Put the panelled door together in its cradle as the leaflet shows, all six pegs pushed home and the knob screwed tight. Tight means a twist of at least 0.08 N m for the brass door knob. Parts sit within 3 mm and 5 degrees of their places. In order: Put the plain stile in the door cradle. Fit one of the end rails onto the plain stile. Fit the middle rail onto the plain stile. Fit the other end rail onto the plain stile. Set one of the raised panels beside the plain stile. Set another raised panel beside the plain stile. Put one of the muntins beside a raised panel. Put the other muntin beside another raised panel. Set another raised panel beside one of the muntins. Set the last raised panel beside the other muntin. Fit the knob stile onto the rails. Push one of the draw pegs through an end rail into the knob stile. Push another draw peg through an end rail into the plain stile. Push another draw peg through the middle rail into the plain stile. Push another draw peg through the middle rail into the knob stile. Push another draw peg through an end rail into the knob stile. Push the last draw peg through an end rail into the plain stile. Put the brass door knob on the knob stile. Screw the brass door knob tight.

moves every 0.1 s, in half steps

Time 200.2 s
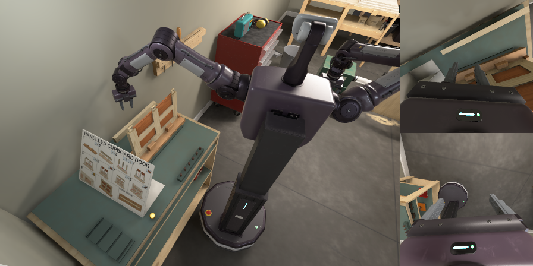C549 R681685482500600500596500473110e705591415 L406708467493600504588505547039e472595434

L485528496499538504500
L485530494497536503500
L485530494497536503500
L486530496499536504500
L486530496499536504500
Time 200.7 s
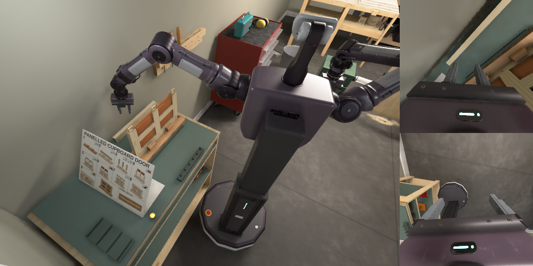C549 R681685483500600500596500473110e705591415 L402717466491600505599508513039e470601438

L487530494497536503500
L487530494497538503500
L487530494499538504500
L487530494499536504500
L487530494497536503500
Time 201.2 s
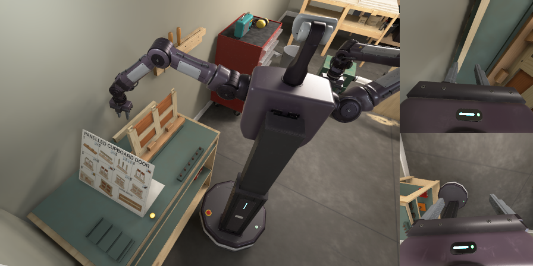C549 R681685482500600500596500473110e705591415 L398726465490599505597511477039e467609443

L486530496497536503500
L489528495497534503500
L489522495497528503500
L493514496499520502500
L499508498499510502500
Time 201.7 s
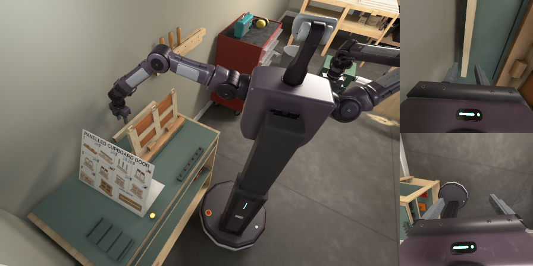C549 R681685483500600500596500473110e705591415 L395733465490599506587512453039e465616446

L501502498499504502500
L501498496
hold
hold
hold
L509508513
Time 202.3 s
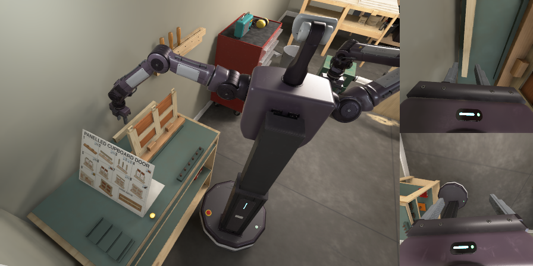C549 R681685482500600500596500473110e705591415 L395733465489599505587512452039e465617446

L517518531
L525530546
L528536557502500501500
L531540562
L532538560
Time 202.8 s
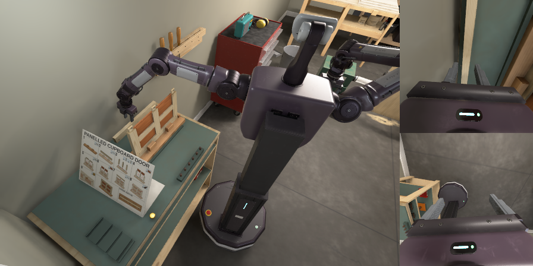C549 R681685483500600500596500473110e705591415 L401742479489599506587513452039e465623449

L529538553
L525538548
L515538531
L507536514
L501532504
